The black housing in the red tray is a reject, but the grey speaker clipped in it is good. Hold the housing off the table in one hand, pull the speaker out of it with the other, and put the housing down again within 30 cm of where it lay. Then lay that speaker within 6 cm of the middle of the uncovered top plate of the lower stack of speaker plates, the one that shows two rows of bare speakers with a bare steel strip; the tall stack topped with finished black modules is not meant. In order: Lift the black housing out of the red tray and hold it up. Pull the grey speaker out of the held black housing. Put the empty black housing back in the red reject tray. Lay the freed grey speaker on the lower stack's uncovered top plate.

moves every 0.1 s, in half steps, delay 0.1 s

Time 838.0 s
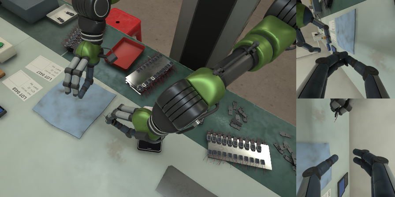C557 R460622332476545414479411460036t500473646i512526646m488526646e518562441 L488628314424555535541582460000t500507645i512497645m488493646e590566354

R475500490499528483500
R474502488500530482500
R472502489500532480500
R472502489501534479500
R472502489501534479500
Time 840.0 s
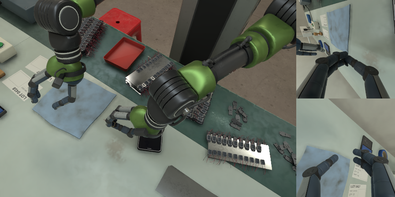C557 R440627326445577467417447517036t500473646i512526646m488526646e502566420 L488634314427565522554574460000t500507645i512497645m488493646e590566354

R500498500509542476500 L500516500487484491500
R502494499509542476500 L500516500485484492500
R504494500509542476500 L501512497483482493500
R506492499509542478500 L499510498481482493500
R509492500509540478500 L498508496480482496500
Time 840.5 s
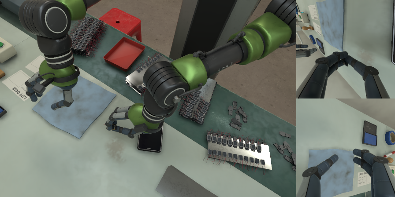C557 R441627327452587487417460538036t500473646i512526646m488526646e498566413 L488638313430571507563567460000t500507645i512497645m488493646e591566355

R511490499510538480500 L498506496480484496500
R512490501510538480500 L498504496479484499500
R513488498510536480500 L498500496480484500500
R513486498511534481500 L496498497480486500500
R511488499507524488500 L497496499486490502500
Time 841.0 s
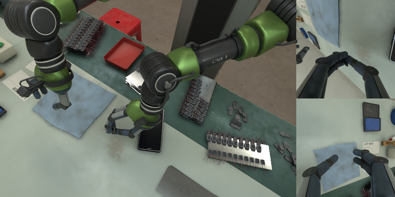C557 R443625327464593504424468556036t500473646i512526646m488526646e495565407 L487639312431572489569560459000t500507645i512497645m488493646e591566356

hold
R504496500501506497500
R503498501
hold
hold
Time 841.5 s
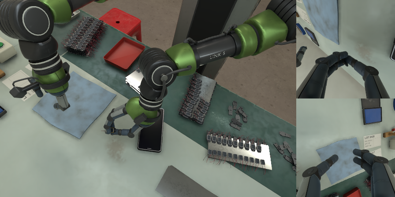C557 R444624327468594510428469562036t500473646i512526646m488526646e494565406 L487639312431571484570558458000t500507645i512497645m488493646e592566356

R504494500504510494500 L500498500494496501500
R509490500506518490500 L499496498487492502500
R513486498509526487500 L496492497482488504500
R516484497509528487500 L495488498480488505500
R516484497509526487500 L493486499481488507500
R516484497507524488500 L494486501484490508500
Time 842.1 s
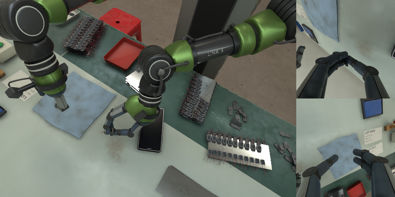C557 R446622327476596518435471570036t500473646i512526646m488526646e492564402 L486637311431568473571556457000t500507645i512497645m488493646e592566356

R516486497507522488500 L495484503485492510500
R514484496508520489500 L495484503485494510500
R512486497506518490500 L495484503486494509500
R512488497506516493500 L495486503488494508500
R510490498504514494500 L496488502490496507500
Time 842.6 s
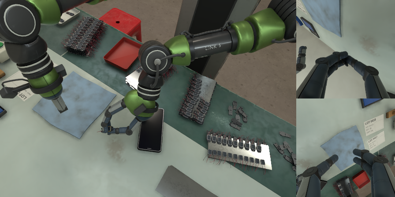C557 R448620326487596526443472577036t500473646i512526646m488526646e490563399 L484634311429560463570555455000t500507645i512497645m488493646e592566356

R508490498504512494500 L497490504491496504500
R506492499 L499492503493498503500
R504494500503506496500 L499494503
hold
hold
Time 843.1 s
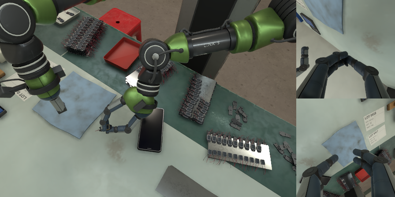C557 R450618325492596528447472580036t500473646i512526646m488526646e489563398 L484633311429557459570555454000t500507645i512497645m488493646e593566356

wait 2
Rt500497501i500502501m500503501
Rt500486504i500514504m500514504
Rt500471504i500528504m500528504
Rt500463500i500540499m500540499
Rt500468496
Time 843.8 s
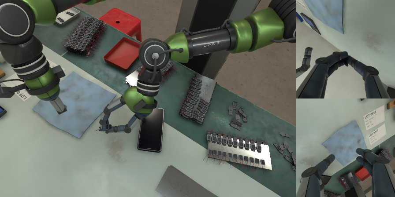C557 R450618325492595529448472580077t500452650i512546651m488546651e489563398 L484633311429556459570555454000t500507645i512497645m488493646e593566356

Rt500479496i500521496m500521496
hold
Rt500496499
hold
Rt500508500i500492500m500492500
R503498501t500512500i500488500m500488500
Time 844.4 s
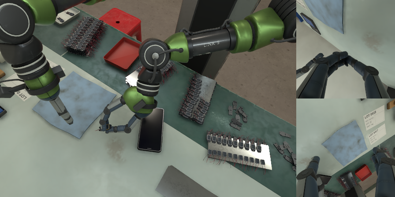C557 R450618325492595529448472580126t500425646i512573647m488574647e489563398 L484633311429556459570555454000t500507645i512497645m488493646e593566356

R506500499t500511499i500489499m500489499
R507500497t500510499i500490499m500490499
R511502495t500511500i500489500m500489500
R513502494t500512500i500488500m500488500
R516502492t500512500i500488500m500488500
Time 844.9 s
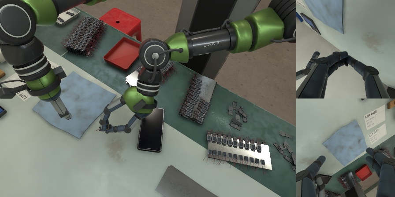C557 R451618325492595529448472580093t500444646i512554647m488554647e490563397 L484633311429556459570555454000t500507645i512497645m488493646e593566356

R517502490t500511496i500488495m500488495
R521504488t500512491i500488490m500488490
R523504487t500514485i500487485m500487485
R524506486t500512488i500489489m500489489
R525506484t500511493i500490494m500490494
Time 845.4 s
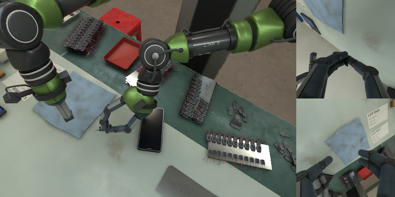C557 R454619323492595529448471580051t500465634i512533634m488533634e490563397 L484633311429556459570555454000t500507645i512497645m488493646e593566356

R527506483t500510497i500490498m500490498
R529506482t500506499i500494499m500494499
R529506482t500506500i500495500m500495500
R529506482t500501500i500499500m500499500
R531506481t500506497i500496498m500496498
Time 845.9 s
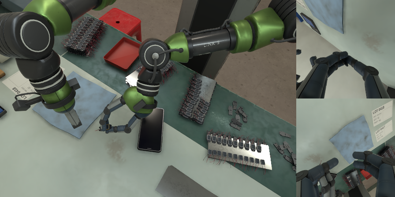C557 R459621319492595529448471580028t500477630i512522631m488522631e491563395 L484633311429556459570555454000t500507645i512497645m488493646e593566356

R531506481t500503500i500497500m500497500
R531508481t500506498i500496499m500496499
R531508481t500500501i500499501m500499501
R531508481
R531506481 L500498500
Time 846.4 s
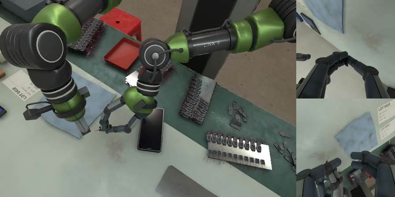C557 R465623315492595529448471580020t500482628i512519630m488519630e492562393 L484633311429556459570555454000t500507645i512497645m488493646e593566356

R530506484
R530506484
R527506483
R525506484
R524506484
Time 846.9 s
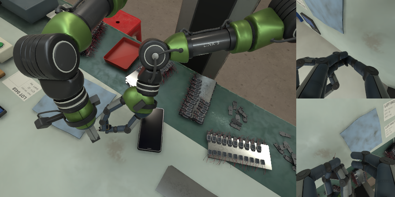C557 R471624311492595529448471580022t500480629i512519631m488519631e493562391 L483633311429556459570555454000t500507645i512497645m488493646e592566356

R523506487
R521504488
R519504489
R518502491
R514502493
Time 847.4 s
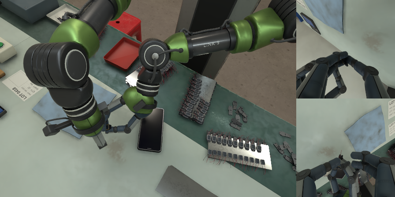C557 R475625308492595529448471580022t500480629i512519631m488519631e494561389 L483633311429556459570555454000t500507645i512497645m488493646e592566356

R511502495
R507500497
R505500497
hold
hold
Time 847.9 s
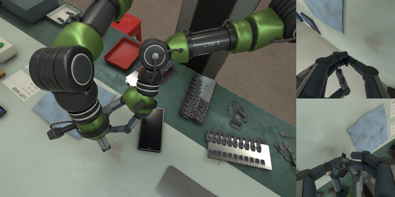C557 R477626307492595529448471580022t500480629i512519631m488519631e494561389 L483633311429556459570555454000t500507645i512497645m488493646e592566356

Lm500504499
hold
hold
R497504504496498502500
R491510504495496503500
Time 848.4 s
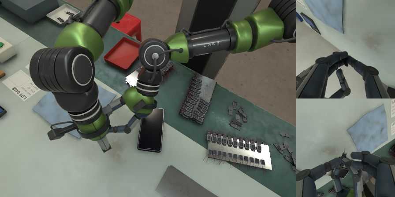C557 R477626307492595529448472580022t500480629i512519631m488519631e494561389 L483633311429556459570555454000t500507645i512497645m488493646e592566356

R486514504492496502500
R485516505490496502500
R486520507490494502500
R488524508490494502500
R497524508
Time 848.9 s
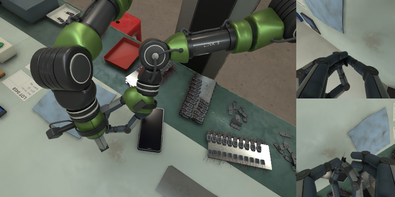C557 R474629308490597523445475580022t500480629i512519631m488519631e494562392 L483633311429556459570555454000t500507645i512497645m488493646e592566356

R503524507
R511524508
R512522507
R510516506
hold
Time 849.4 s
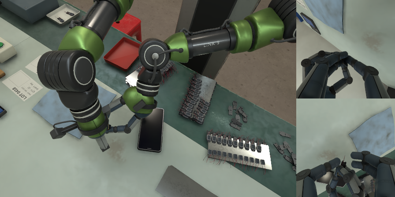C557 R475634309489597521444477580022t500480629i512519631m488519631e495562393 L483633311429556459570555454000t500507645i512497645m488493646e592566356

hold
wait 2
R503500501t500501499i500499499m500499499
R505502502t500507496i500494497m500494497
R508506503t500502499i500498499m500498499
R510506502t500507497i500494498m500494498
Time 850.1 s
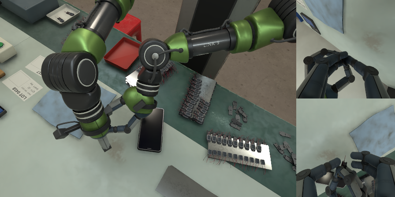C557 R475635309489597521444477580015t500484627i512516629m488516629e495563394 L483633311429556459570555454000t500507645i512497645m488493646e592566356

R508506503t500499503i500500502m500500502
R508504503t500503499i500497499m500497499 Lt500498499i500500501m500503498
Rt500497503i500501502m500501502
Ri500501501m500501501
Li500501499m500504498
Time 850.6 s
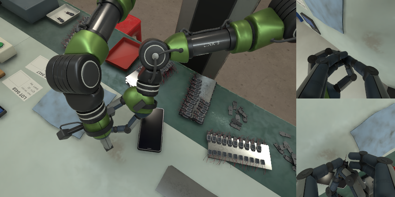C557 R477636309489597521444477580012t500485628i512514630m488514630e495563394 L483633311429556459570555454000t500507645i512497646m488493646e592566356

Lt500497499m500505498
hold
hold
R501500502t500505499i500495500m500495500
hold
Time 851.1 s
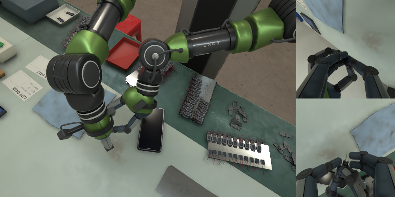C557 R477636309489597521444477580015t500483630i512515630m488515630e495563394 L483633311429556459570555454000t500507645i512497645m488493646e592566356

Rt500505500i500495500m500495500
Rt500505500i500495500m500498500
Rt500499500i500495500m500501500
Ri500495500
Rt500502499i500500499m500498499
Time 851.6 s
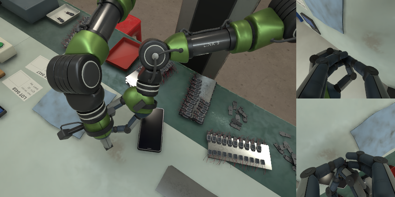C557 R477636309489597521444477580005t500488630i512507631m488512631e495563394 L483633311429556459570555454000t500507645i512497645m488493646e592566356

Rt500505498i500500499m500496498
Rt500506498 Li500501500
Rt500504498 Lt500497499
hold
Li500502499
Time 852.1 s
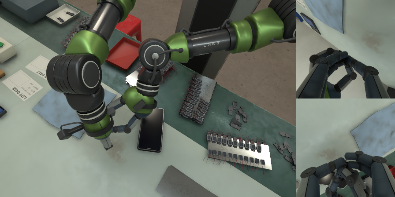C557 R477636309489597521444477580002t500490629i512507630m488512631e495563394 L483633311429556459570555454000t500507645i512497645m488493646e592566356

Rt500502499m500496498 Lt500496498m500506498
hold
hold
Lt500498500i500501500m500503499
Lt500500501i500500501m500500499
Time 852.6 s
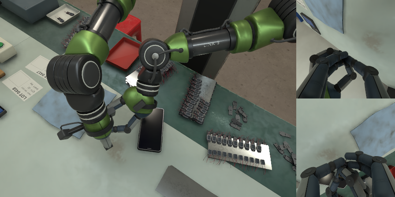C557 R477636309489597521444477580002t500490629i512507630m488512631e495563394 L483633311428556459570555454000t500507645i512497645m488493646e592566356

L503498501t500502500i500498500m500498500
Lt500503500i500497500m500497500
Lt500504500i500495500m500496500
Lt500503500
Li500496500
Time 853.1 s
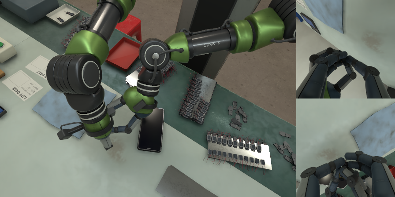C557 R477636310489597521444477580002t500490629i512507630m488512631e495563394 L484633311429556459570555454002t500510645i512495645m488489646e593566356

Li500497500
hold
L503498501i500497501
L505498502
L507496501
L509492500
